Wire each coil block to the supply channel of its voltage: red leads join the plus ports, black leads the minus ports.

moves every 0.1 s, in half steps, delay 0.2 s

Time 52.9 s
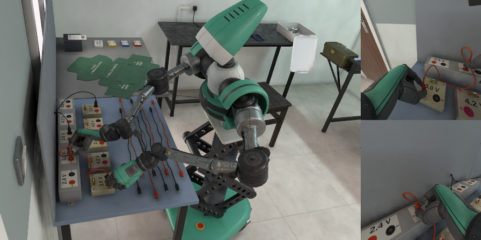C535 R424716492447573457420476555000t517536623i516557625m507545564r490542557l478541552e500679578 L465727470446579528556510582000t517464623i516443625m507455564r490458557l478459552e582673444

R496526501l500501499 L498528499t502468483i507533481
R496528501 L498530499
R496530501 L500532500t502469484
R494532500t500531484 L498534499
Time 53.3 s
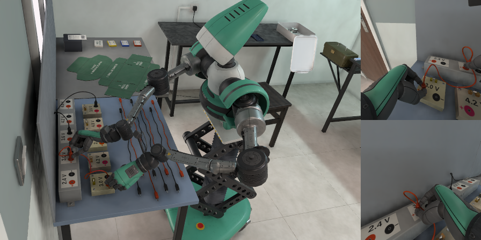C535 R424718493447572456421475556000t518537623i516557625m507545563r490543556l478542551e500680578 L465728470445579528556510582000t518463623i516443625m507455563r490457556l478459551e581673445

Rt500532484i507465480
hold
L496528499
hold
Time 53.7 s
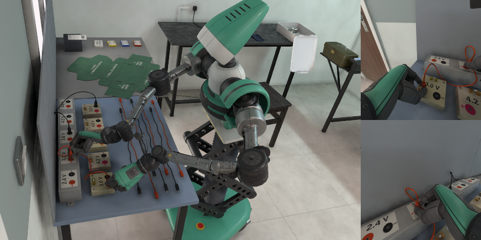C535 R424720493446572456421475556000t523539622i516558625m507545563r490543556l478542551e501681578 L465729471444578528556511582000t521461622i516442625m507455563r490457556l478459551e581673445

hold
R493514496 L496518499
R493506496 L496508499
R493498496 L496500501
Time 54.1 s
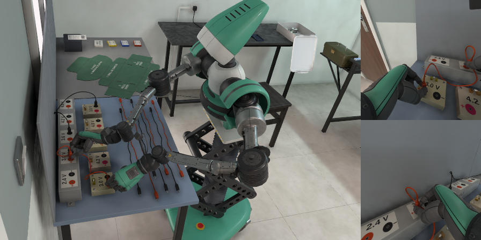C535 R424720493446572456421475556000t524540622i516558625m507545563r490543556l478542551e500681578 L465730471444578528556511582000t521461622i516442625m507455563r490457556l478459551e581673445

R495492496 L498494501
L498492501
hold
Lt500476489i506528486m500500499r500499499l500499499
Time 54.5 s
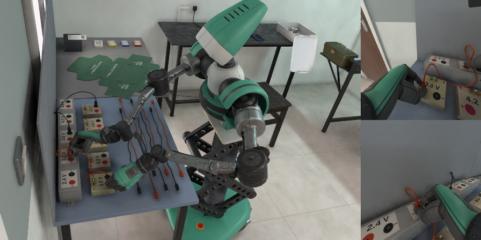C535 R424719493447573457421476556000t523539623i516558625m507545563r490543556l478542551e500680578 L465729471446580528556510582000t520462622i516442625m507455563r490457556l478459551e581673444

hold
Lt501473486i506531483
Lt502469484i507534481
hold
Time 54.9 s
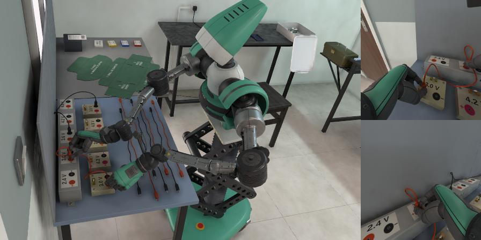C535 R424719493448574457420476556000t522539623i516558625m507545563r490543556l478542551e500680578 L465729471446580528556509582000t519462623i516442625m507455562r490456556l478458551e581673445

R498500501
R496502501
R496506501
R496512501
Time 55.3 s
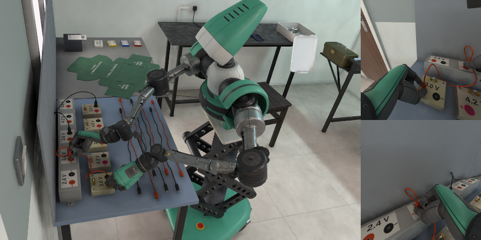C535 R424719493447573457420476555000t522539623i516558625m507545563r490543556l478542551e500680578 L465728471446579528556509582000t519462623i516442625m507455562r490456556l478458550e581673445

R496518501
R495524503
R495530503
R495532503
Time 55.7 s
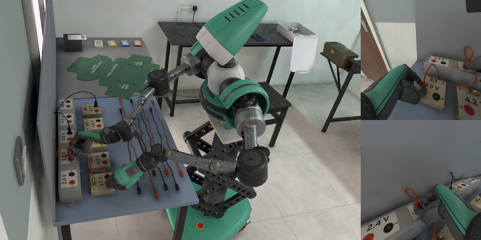C535 R424720493447573456421475556000t524540622i516558625m507545563r490543556l478542551e500681578 L465728471446579528556510582000t519462623i516442625m507455562r490456556l478458550e581673445

R494530500
hold
R493526502
hold
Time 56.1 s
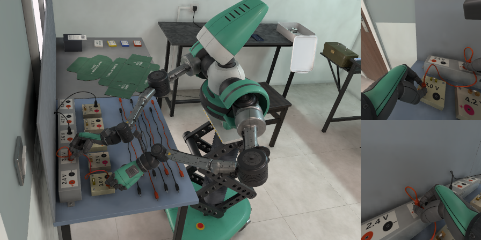C535 R424721493446572456421474555000t526541622i516558625m507545563r490543556l478542551e501682578 L465728471446579528556510582000t519462623i516442625m507455562r490456556l478458550e581673445

R493524502 Lt503469484
R493522502
R494516500
R492508500
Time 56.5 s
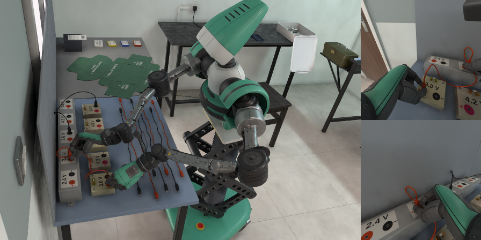C535 R424721493446572456421474555000t527541622i516558625m507545563r490543556l478542551e500682578 L465728471446579528556510582000t520462623i516442625m507455562r490456556l478458550e581673445

R492500500
R492496500
R494496500
Lt502475488i506527486
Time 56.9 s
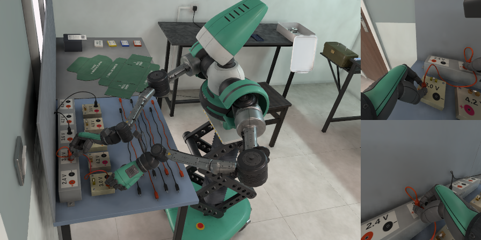C535 R424721493447573457420475555000t526540622i516558625m507545563r490543556l478542551e500681578 L465728471446579528556510582000t520462623i516442625m507455562r490456556l478458550e581673445

R494498500 Lt501483493i504520492m500499499r499500499
Lt500487495i502515494
Lt500485495i502518493m499500500
Lt500481492i501522490
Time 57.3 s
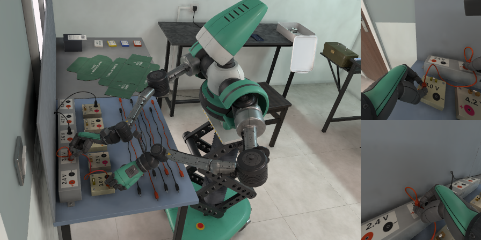C535 R424720493447573457420475555000t526540622i516558625m507545563r490543556l478542551e500681578 L465728471446579528556510582000t521462623i519442626m507454561r490457555l478458550e581673445

Lt501486495i503515494
Lm500500501
Lt501484494i502518493r500500501
Lt501486495i502516494
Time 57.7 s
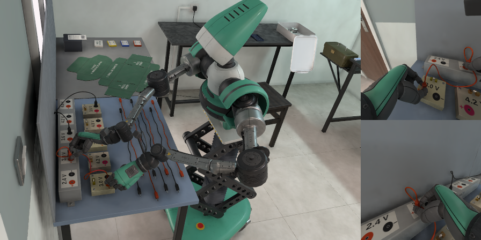C535 R424720493447573457420476555000t526540622i516558625m507545563r490543556l478542551e500681578 L465728471446579528556510582000t521463623i517442625m506455562r489457555l478458550e581673445

hold
R494502500 Lt500485494i501517493
R492504500 Lt501486495i502516494
R491508502 Li503515495
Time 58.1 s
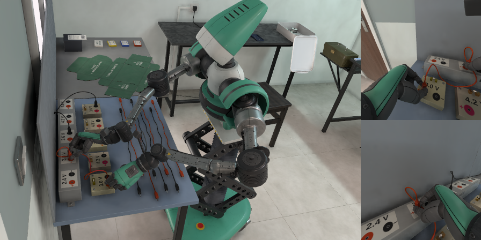C535 R424720493447573457420475555000t526540622i516558625m507545563r490543556l478542551e500681578 L465728471446579528556510582000t521463623i516442625m506455562r489457556l478458550e581673445

R491514502
R491520502 Li503516494
R491526502 Lt501482492i503521491
R491530502 Lt501478490i503524489
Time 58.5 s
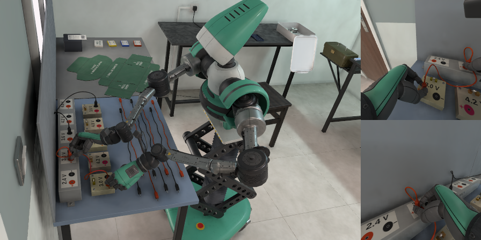C535 R424721493447573456421475555000t526540622i516558625m507545563r490543556l478542551e501682578 L465728471446579528556510582000t521462623i517441626m506455562r489457556l478458550e581673445

R491534504 Lt502475488i505527487
Lt503472485i506530484
Lt503469483i506534481
hold
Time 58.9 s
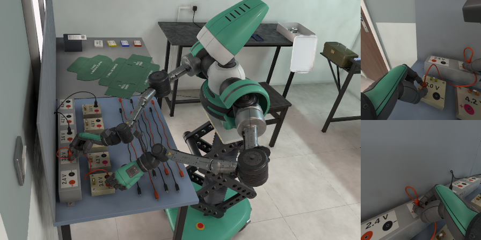C535 R424721493446572456421474555000t528541622i516558625m507545563r490543556l478542551e501682578 L466728471446579528556510582000t521461623i516441626m506455562r489457556l478458550e581673445

hold
R489522501
R489512501
R489502501e499488496
